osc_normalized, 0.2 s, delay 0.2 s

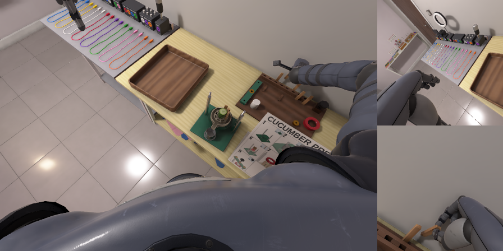R 574 -668 113, 24 -28 -93, 60 -71 37, 0, tips 15 38 123, 17 55 124, 7 44 63, -10 41 57, -22 41 51. L 560 170 525, 1 0 -100, -97 -26 -1, 96, tips 15 12 123, 21 -106 124, 4 -106 125, -13 -107 122, -28 -104 102. Base. Head -12 66. Camera 108 -13 754, 40 -8 -91, -21 -98 0

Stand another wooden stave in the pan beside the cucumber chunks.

[-0.007, 0.021, 0.114, 0.000, 0.000, 0.007, 1.00, 0.000, 0.000, 0.000, 0.000, 0.000, 0.000, 0.000, 0.000, 0.000, 0.000, 0.000, 0.000, -0.004, 0.008, 0.001, 0.000, 0.000, 0.000, 0.000, 0.000, 0.000, -1.00, 0.000, 0.000, 0.000, 0.000, 0.000, 0.000, 0.000, 0.000, 0.000, 0.000, 0.000, 0.000, 0.000, 0.000, 0.000, 0.000, 0.000, 0.000, 0.000, 0.000]
